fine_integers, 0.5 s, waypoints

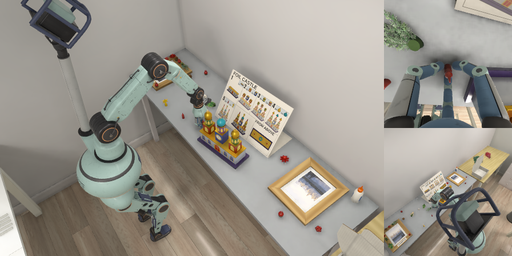R 507 -18 16, 6 -8 -100, -27 -96 6, 21, tips 0 -18 146, 16 9 147, -17 9 146. Base. Camera -157 -1135 1474, 30 58 -75, 82 -56 -10
50670,-1756,1578,30432,-4160,1096,2075,0,-1779,14631,1594,910,14668,-1651,938,14636,0,0,0

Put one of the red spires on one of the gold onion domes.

50652,-1794,1452,30420,-4157,1087,0,0,-1124,14540,729,391,14544,-908,542,14510,1,3,-1
